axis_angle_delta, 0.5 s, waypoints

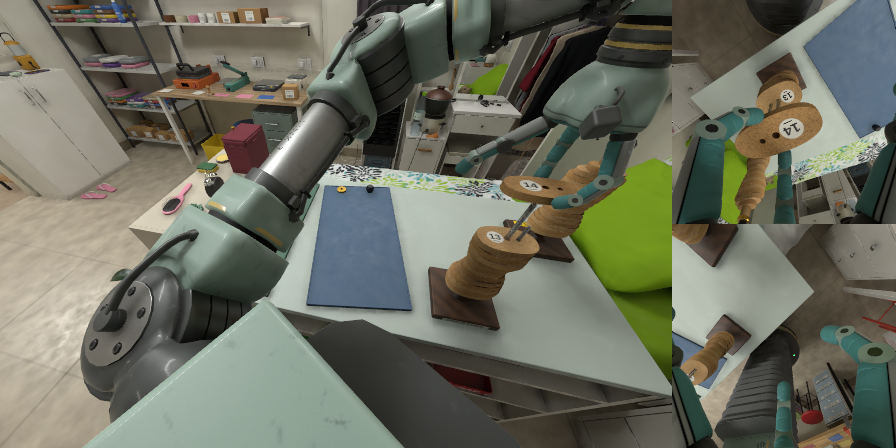R 572 -261 349, 0 0 -100, -70 -71 0, 131, tips 0 -112 126, 47 27 146, -47 27 146. L 492 23 347, 1 -1 -100, -52 85 -2, 107, tips 0 112 126, 32 -16 147, -32 -18 147. Base. Head 43 45. Camera 86 54 542, 51 48 -71, 68 -73 0

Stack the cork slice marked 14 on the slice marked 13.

right position: 0.0 0.0 0.0; gripper: 13.1; thumb: 0.0 0.0 0.0; index: 0.0 0.0 0.0; middle: 0.0 0.0 0.0
left position: -0.1 -0.2 -2.3; rotation: 0.05 0.03 1.00 1.0; gripper: 9.2; thumb: 0.0 0.0 0.0; index: -2.0 0.2 -0.5; middle: 2.2 0.3 -0.6
